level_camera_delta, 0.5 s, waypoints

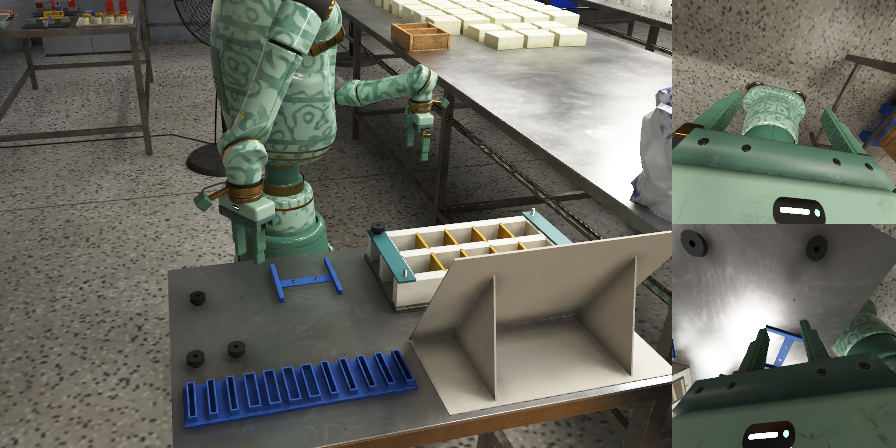R -163 634 1068, 0 100 0, -73 0 68, 44. L 246 709 1802, 0 100 0, 24 0 -97, 110. Base. Camera 1545, 0 47 88, 100 -1 0

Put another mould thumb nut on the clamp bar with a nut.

R421509491500477500500 L500500500 B500500500
